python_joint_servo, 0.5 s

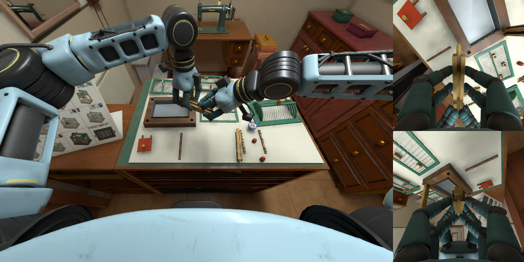R joints 124 52 -117 132 92 -37 -68, 425 -30 219, 34 59 -73, -86 51 1, 19, tips 18 -17 131, 19 18 131, -19 7 131, -19 -8 131. L joints 98 22 -86 91 100 -95 -140, 458 28 200, -3 -4 -100, 86 -51 0, 12, tips 19 14 130, 19 -14 131, -19 -14 131, -19 14 130. Torso joints 714. Base. Head 0 57. Camera 124 -1 540, 54 0 -84, 0 -100 0
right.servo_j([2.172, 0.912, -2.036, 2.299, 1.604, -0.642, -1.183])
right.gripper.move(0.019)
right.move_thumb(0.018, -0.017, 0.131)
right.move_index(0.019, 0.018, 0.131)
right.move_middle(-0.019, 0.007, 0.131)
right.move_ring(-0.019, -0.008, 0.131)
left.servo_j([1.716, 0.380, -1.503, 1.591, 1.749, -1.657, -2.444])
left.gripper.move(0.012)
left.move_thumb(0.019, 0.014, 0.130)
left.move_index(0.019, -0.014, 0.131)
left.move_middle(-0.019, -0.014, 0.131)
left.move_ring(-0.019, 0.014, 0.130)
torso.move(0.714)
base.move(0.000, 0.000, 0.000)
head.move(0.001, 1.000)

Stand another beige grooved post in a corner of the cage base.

right.servo_j([2.250, 1.081, -1.962, 2.361, 1.788, -0.779, -1.328])
right.gripper.move(0.027)
right.move_thumb(0.018, -0.021, 0.131)
right.move_index(0.019, 0.021, 0.131)
right.move_middle(-0.019, 0.020, 0.131)
right.move_ring(-0.019, -0.021, 0.131)
left.servo_j([1.716, 0.380, -1.504, 1.591, 1.747, -1.658, -2.444])
left.gripper.move(0.000)
left.move_thumb(0.019, -0.015, 0.112)
left.move_index(0.019, 0.029, 0.096)
left.move_middle(-0.019, 0.030, 0.096)
left.move_ring(-0.019, -0.029, 0.096)
head.move(0.003, 1.000)
